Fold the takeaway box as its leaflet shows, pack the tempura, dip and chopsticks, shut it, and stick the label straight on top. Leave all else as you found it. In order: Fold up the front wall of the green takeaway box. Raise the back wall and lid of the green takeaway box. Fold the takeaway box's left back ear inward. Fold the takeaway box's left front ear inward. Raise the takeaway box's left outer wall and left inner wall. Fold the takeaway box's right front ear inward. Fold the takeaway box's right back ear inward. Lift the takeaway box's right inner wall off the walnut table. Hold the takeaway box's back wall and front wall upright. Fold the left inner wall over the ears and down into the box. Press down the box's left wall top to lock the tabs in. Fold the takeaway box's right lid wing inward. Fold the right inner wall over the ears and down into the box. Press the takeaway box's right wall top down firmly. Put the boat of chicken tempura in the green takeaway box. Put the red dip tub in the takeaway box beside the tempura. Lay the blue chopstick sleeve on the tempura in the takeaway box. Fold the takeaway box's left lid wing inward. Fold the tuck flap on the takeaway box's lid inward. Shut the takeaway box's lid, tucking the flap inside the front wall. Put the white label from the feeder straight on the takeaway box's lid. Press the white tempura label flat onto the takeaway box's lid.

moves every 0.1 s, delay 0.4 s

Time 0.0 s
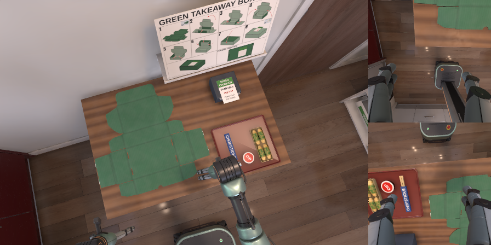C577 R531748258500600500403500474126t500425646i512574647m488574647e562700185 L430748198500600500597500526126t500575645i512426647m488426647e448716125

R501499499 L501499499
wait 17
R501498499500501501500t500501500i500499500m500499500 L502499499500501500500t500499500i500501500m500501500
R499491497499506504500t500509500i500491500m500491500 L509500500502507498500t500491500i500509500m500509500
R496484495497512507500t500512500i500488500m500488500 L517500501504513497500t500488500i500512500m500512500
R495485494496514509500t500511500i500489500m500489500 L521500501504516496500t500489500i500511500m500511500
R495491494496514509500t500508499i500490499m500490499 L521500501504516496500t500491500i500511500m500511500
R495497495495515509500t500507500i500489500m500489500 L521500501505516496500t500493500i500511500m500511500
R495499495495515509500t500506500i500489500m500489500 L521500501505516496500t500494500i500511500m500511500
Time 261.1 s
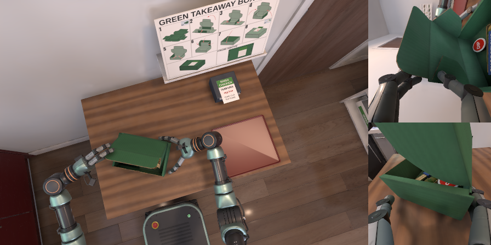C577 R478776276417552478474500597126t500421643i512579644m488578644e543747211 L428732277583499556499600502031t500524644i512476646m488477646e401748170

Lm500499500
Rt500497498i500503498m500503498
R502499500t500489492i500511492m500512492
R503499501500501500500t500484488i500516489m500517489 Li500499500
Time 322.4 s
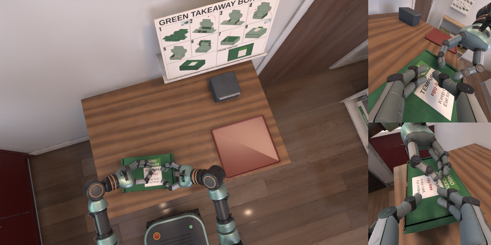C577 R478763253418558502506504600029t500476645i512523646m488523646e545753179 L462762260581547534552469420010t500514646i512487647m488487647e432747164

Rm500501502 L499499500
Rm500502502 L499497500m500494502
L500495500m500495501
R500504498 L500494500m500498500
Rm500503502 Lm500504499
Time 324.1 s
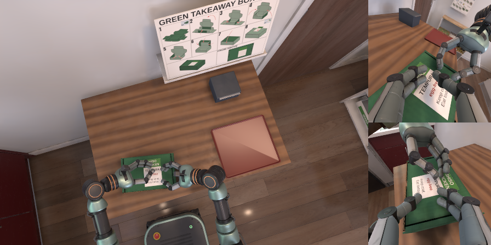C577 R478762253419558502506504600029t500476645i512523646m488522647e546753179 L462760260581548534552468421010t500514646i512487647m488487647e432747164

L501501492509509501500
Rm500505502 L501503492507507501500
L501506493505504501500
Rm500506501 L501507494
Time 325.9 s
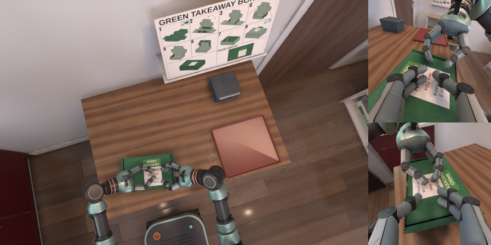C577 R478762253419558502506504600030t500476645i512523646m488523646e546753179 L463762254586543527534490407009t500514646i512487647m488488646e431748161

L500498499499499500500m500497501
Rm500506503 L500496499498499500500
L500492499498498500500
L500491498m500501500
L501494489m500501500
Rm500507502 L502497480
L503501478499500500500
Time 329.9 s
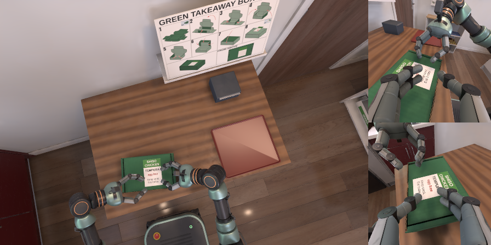C577 R478760253419558502506505600033t500476645i512523646m488529649e545753180 L453751243585544527535489407036t500528646i512474647m488474647e422751154

R543486504503498503500i500504500 L450491493502501503500
R544487504503498502500t500499500 L451491492502501503500
R544489504503498501500 L470494494
R542489503503498501500 L491498497500500501500
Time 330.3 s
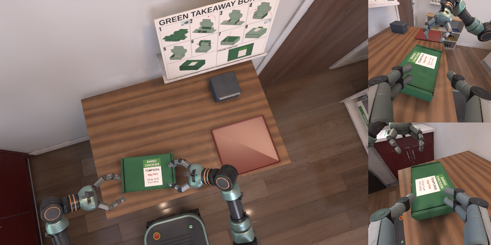C577 R489750254416555503505502600062t500459646i512539647m488539647e562749183 L431746239584547527534493406069t500544646i512458647m488458646e400747151

R527493502
R511498501
R500500499
hold
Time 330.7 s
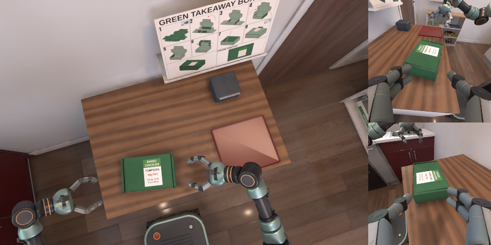C577 R508745256415553503502498600070t500456646i512543647m488543647e587737184 L413743237583549527533497406070t500544646i512457646m488457646e385739148

hold
hold
R501499498 L502499498
hold
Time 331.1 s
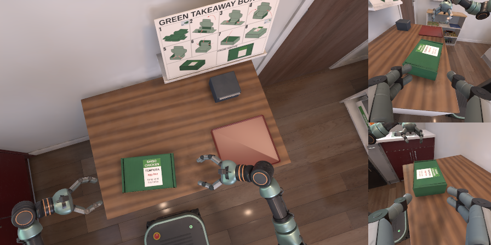C577 R515743257414552503501497600070t500456646i512543647m488543647e595732184 L413743237582550527533497406070t500544646i512457646m488457646e385739148

R500500498
hold
hold
hold
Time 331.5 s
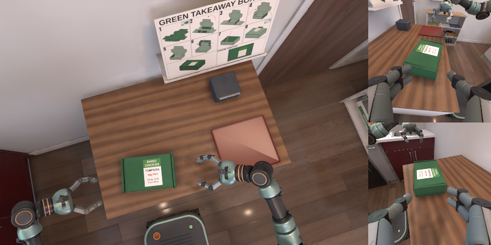C577 R515743257415552503501497600070t500456646i512543647m488543647e595732184 L413743237582550527533497406070t500544646i512457646m488457646e385739148

hold
hold
hold
hold
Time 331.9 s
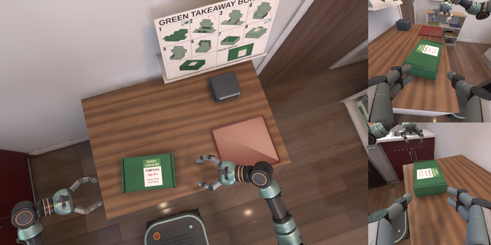C577 R515744257415552503501497600070t500456646i512543647m488543647e595732183 L413743237582550527533497406070t500544646i512457646m488457646e385740148

hold
hold
hold
hold
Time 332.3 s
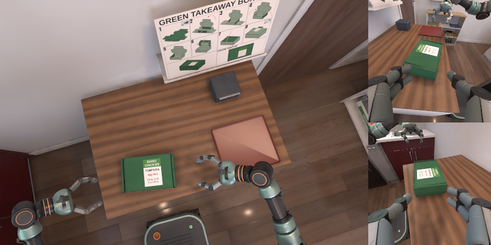C577 R515744257415552503501497600070t500456646i512543647m488543647e595732183 L413743237582550527533497406070t500544646i512457646m488457646e385740148

hold
hold
hold
hold
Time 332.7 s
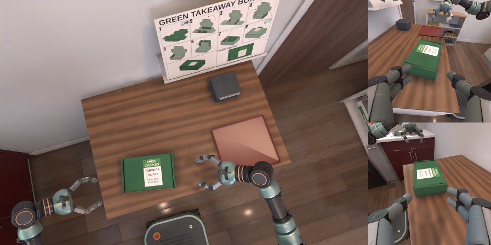C577 R515744257415552503501497600070t500456646i512543647m488543647e595732183 L413743237582550527533497406070t500544646i512457646m488457646e385740148

done
